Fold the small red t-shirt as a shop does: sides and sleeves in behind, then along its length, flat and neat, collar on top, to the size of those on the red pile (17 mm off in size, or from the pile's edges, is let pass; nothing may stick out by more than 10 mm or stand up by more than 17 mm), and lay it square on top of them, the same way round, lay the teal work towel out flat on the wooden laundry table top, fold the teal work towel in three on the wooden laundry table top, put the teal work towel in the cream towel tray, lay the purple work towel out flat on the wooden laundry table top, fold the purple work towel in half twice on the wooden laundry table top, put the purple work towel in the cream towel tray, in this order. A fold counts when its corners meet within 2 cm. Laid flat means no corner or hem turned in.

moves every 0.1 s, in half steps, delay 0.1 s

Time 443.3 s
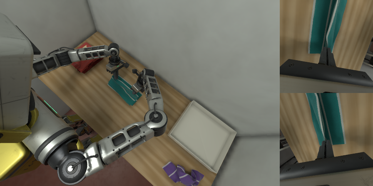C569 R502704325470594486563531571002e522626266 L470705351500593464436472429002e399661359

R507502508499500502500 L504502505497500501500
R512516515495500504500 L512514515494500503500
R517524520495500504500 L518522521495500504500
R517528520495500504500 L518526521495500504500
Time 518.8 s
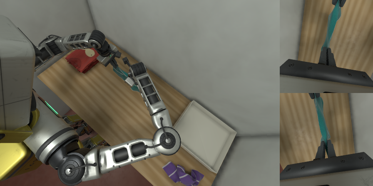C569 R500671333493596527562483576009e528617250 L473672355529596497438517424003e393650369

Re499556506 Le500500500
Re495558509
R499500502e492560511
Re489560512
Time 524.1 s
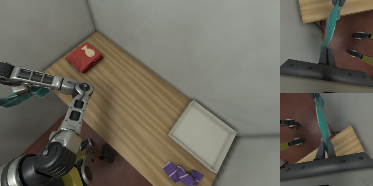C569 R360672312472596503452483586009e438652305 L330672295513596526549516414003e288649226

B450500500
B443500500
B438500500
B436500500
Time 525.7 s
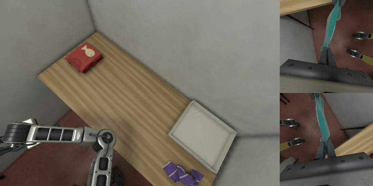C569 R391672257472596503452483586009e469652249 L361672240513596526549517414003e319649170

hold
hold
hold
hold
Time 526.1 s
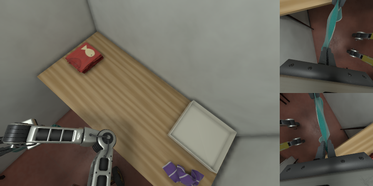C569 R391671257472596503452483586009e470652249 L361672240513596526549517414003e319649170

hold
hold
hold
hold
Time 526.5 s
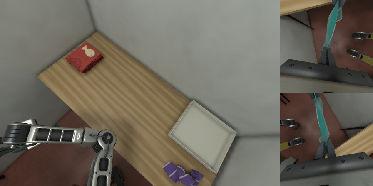C569 R391671257472596503452483586009e470652249 L361672240513596526549517414003e319649170

hold
hold
hold
hold
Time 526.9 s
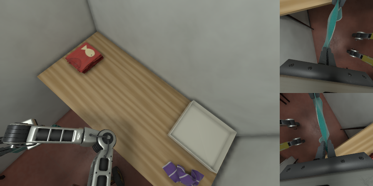C569 R391671257472596503452483586009e470652249 L361672240513596526549517414003e319649170

hold
hold
hold
hold
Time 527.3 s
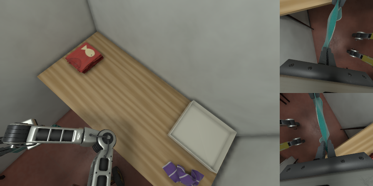C569 R391671257472596503452483586009e470652249 L361672240513596526549517414003e319649170

hold
hold
B500500498
B500500493
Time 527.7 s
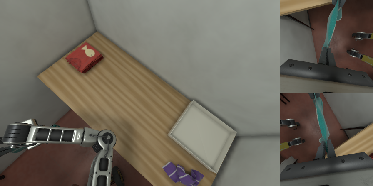C569 R391671257472596503452483586009e470652249 L361672240513596526548517414003e319649170

B500500485
B500500476
R502500501 L502500501 B500500468
B500500460
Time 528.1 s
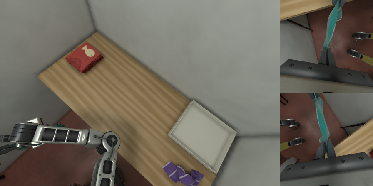C569 R397671259472596505456483588009e474652247 L366672244515596525544517412003e320649175

B500500452
B500500445
L502500501 B500500440
R503500499 B500500434
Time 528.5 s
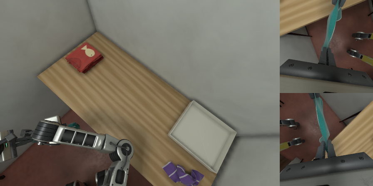C569 R416671262473596509470483594009e489652239 L383672252518596523530517406003e326649190

B500500429
B500500425
B500500422
B500500420
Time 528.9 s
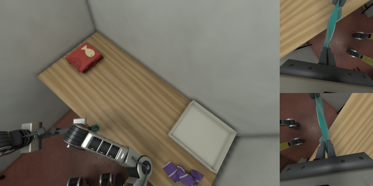C569 R443671262476596515491483598009e508652224 L408672259523596518509517402003e339649210

B500500418
B500500418
B500500418
B500500420
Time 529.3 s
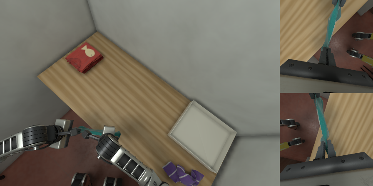C569 R472671255480596520516483597009e526652202 L438672260527596512484517403003e358649230

B500500422
B500500425
B500500429
B500500434
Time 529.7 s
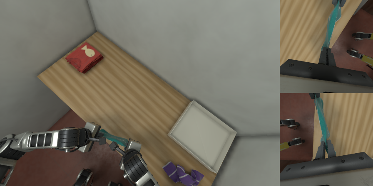C569 R494671243485596524536483592009e537652177 L462672255529596506465517408003e381649244

B500500440
B500500446
B500500452
R499500502 B500500460
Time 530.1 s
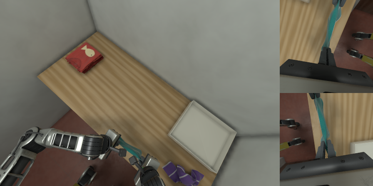C569 R513671227490596526554483583009e542652156 L485672246529596500447517417003e401649250

B500500468
L497500501 B500500476
B500500484
R499500502 L497500501 B500500493
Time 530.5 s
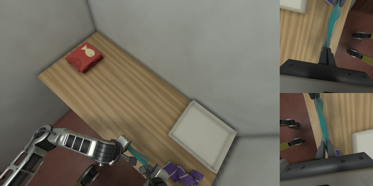C569 R520671220492596527560483578009e543652144 L493672241529596498440517422003e412649253

B506500498
B518500500
B532500500
B545500500
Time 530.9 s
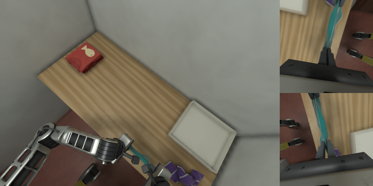C569 R524671223493596527561483577009e545652145 L497672244530596498439517423003e415650255

B554500500
L501500503 B559500500
B560500500
B557500500
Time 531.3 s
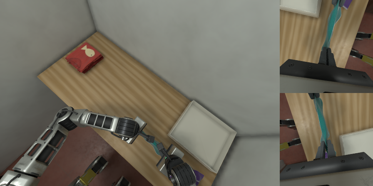C569 R537671239493596527561483577009e559652162 L510672260529596498439517423003e429649272

B549500500
B538500500
B525500500
B511500500
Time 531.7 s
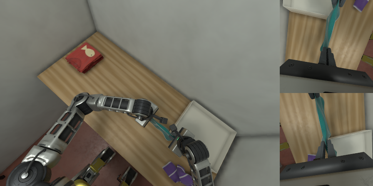C569 R552672257492596527561483577009e572652180 L525672278529596497439516423003e443649290

hold
hold
hold
hold
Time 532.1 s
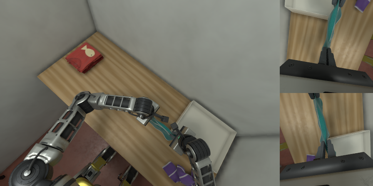C569 R552671258493596527561483577009e574652182 L525672279529596498439517423003e445649292

hold
hold
L500500500
B503500500
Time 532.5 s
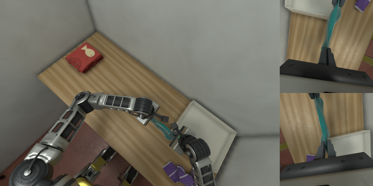C569 R552671258493596527561483577009e574652182 L525672279529596498439517423003e444649292

R500500500 B515500499
B531500497
B544500496
B548500496
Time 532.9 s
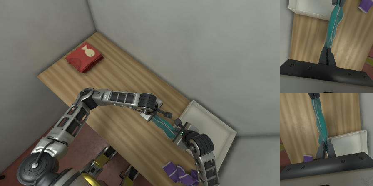C569 R556671262493596528562482577009e578652186 L529671283530595498439517423003e449649297

B543500497
B530500498
B513500499
hold
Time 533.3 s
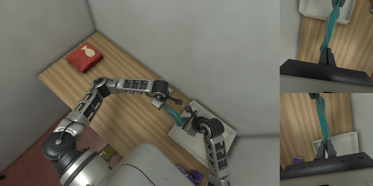C569 R569672277493596527562483576009e589652199 L543672298529596497438516424003e461649311

hold
hold
hold
hold
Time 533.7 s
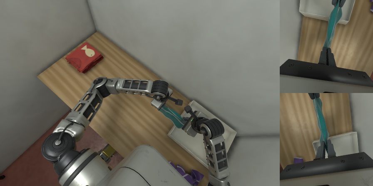C569 R569672276493596527562483576009e589652199 L542672297529596497438517424003e462649311

hold
hold
hold
hold
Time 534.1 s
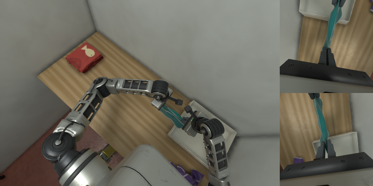C569 R569672276493596527562483576009e589652199 L542672297529596497438517424003e462649311

hold
hold
hold
hold
